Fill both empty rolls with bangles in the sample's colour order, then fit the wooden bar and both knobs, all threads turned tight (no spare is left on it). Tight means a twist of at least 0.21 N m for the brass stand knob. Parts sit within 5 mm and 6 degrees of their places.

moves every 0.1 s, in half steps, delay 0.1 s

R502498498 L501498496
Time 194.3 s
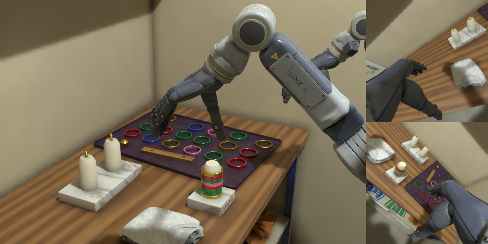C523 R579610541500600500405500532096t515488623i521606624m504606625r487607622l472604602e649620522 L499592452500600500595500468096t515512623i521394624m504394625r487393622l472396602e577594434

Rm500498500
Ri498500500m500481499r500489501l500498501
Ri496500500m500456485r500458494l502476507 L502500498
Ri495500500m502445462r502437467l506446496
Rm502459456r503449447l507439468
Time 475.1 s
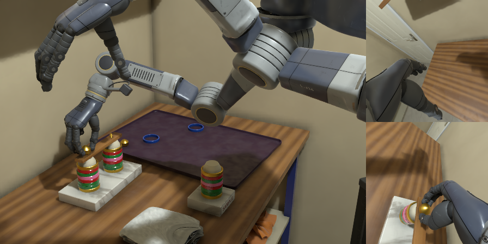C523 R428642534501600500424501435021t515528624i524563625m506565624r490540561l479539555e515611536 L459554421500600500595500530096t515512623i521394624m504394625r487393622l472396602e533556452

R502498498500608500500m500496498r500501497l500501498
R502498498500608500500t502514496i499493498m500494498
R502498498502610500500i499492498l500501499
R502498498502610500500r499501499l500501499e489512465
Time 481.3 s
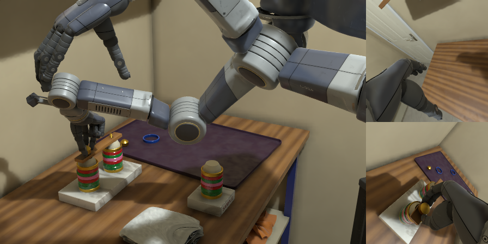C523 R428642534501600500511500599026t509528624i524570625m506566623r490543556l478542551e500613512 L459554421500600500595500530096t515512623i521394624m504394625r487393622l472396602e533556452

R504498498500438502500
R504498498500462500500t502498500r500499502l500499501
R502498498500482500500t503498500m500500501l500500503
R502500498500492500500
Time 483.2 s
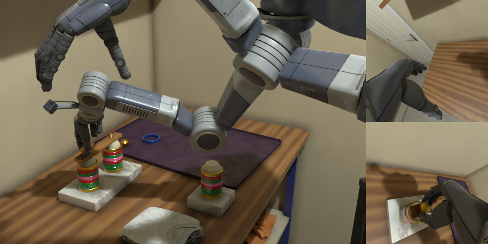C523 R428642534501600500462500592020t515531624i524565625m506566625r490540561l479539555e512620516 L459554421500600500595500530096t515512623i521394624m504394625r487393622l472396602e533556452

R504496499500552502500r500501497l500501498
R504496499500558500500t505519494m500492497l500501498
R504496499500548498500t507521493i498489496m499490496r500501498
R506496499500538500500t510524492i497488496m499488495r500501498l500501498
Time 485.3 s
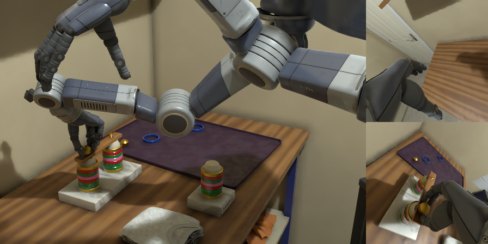C523 R428642534500600500549500587034t511523624i524573625m506572624r490542558l478541553e492605508 L459554421500600500595500530096t515512623i521394624m504394625r487393622l472396602e533556452

Rt503498500i500501500m500501501r500499504l501499503
R504494499t502500500l500500503
R503474508500496500500r500500502l500500502e498490514
R503452524500492500500e497488523
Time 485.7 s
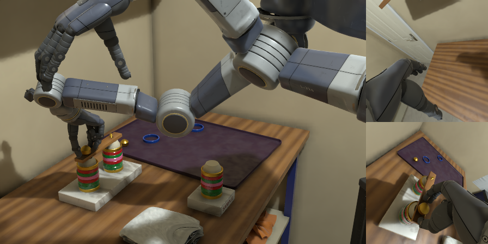C523 R428641534501600500548500588042t514518624i524576625m506576625r490541562l478540557e492605508 L459554421500600500595500530096t515512623i521394624m504394625r487393622l472396602e533556452

R504456558500480500500r500500502
R503474588500468500500r500500502l501500501
R505488604500464500500
R510496608500464502500
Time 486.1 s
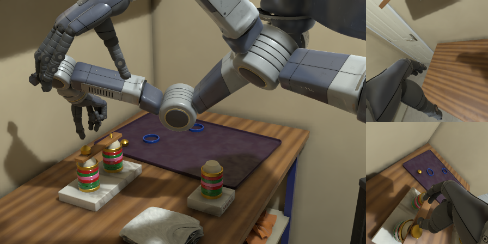C523 R428634549501600500532500595042t515518624i524575625m506576625r490541565l479540559e494605516 L459554421500600500595500530096t515512623i521394624m504394625r487393622l472396602e533556452

R522498604500464502500
R531498601500462500500l500499501
R541498598500462500500
R549500595502464502500
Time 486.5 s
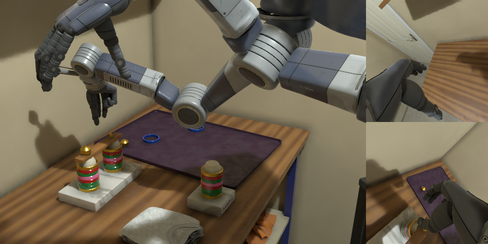C523 R433634573501600499504501600042t515518624i524575625m506576625r490541565l479539559e502608526 L459554421500600500595500530096t515512623i521394624m504394625r487393622l472396602e533556452

R550510592502464502500e559518537
R548524589500462502500
R539548580500462500500
R529570569500464500500
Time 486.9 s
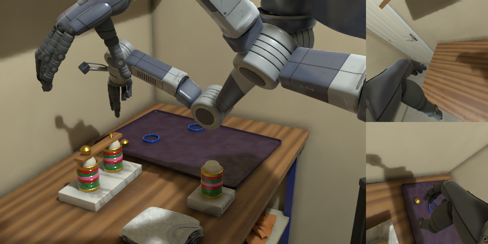C523 R443638594500600500475501597042t515518624i524575625m506576625r490541565l479539560e515612534 L459554421500600500595500530096t515512623i521394624m504394625r487393622l472396602e533556452

R522582560500464502500
R517586554500464502500
R517582550502468502500
R514568543502472502500
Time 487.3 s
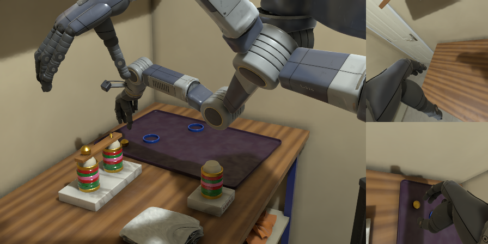C523 R447656607501600499450501586042t515518624i524575625m506576625r490541565l479539560e522614537 L459554421500600500595500530096t515512623i521394624m504394625r487393622l472396602e533556452

R509538523500484502500
R505510505
hold
R501498496
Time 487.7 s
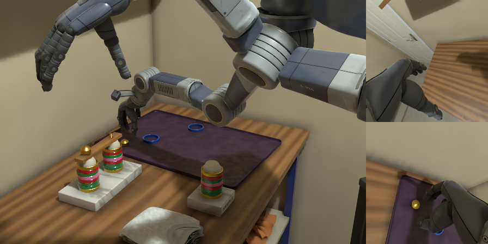C523 R448664612500600500442500581042t515518624i524575625m506576625r490541565l479539560e523613539 L459554421500600500595500530096t515512623i521394624m504394625r487393622l472396602e533556452

hold
hold
R500500500
hold
